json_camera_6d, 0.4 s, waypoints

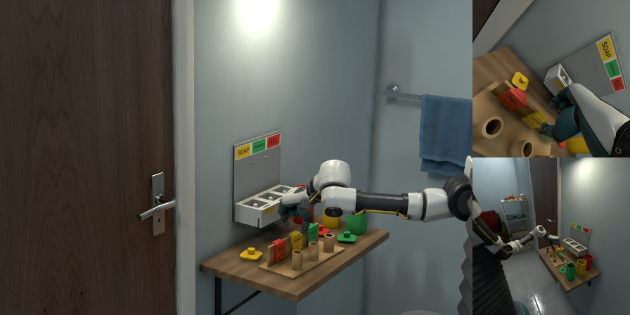R 155 180 1868, 4 81 58, -79 -33 52, 20, tips 15 22 124, 15 72 125, 6 43 74, -10 40 66, -22 39 59. Base. Camera 753, 1 -96 -26
{"arm": {"position": [0.155, 0.180, 1.868], "rotation": [-0.609, 0.484, -0.629, -0.792, -0.327, 0.515], "gripper": 0.020, "thumb": [0.015, 0.022, 0.124], "index": [0.015, 0.072, 0.125], "middle": [0.006, 0.043, 0.074], "ring": [-0.010, 0.040, 0.066], "little": [-0.022, 0.039, 0.059]}, "base": [0.000, 0.000, 0.000]}

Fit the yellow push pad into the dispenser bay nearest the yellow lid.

{"arm": {"position": [0.155, 0.183, 1.868], "rotation": [-0.615, 0.482, -0.624, -0.787, -0.328, 0.522], "gripper": 0.019, "thumb": [0.015, 0.024, 0.124], "index": [0.015, 0.070, 0.125], "middle": [0.006, 0.043, 0.074], "ring": [-0.010, 0.040, 0.065], "little": [-0.021, 0.039, 0.060]}, "base": [0.000, 0.000, 0.000]}
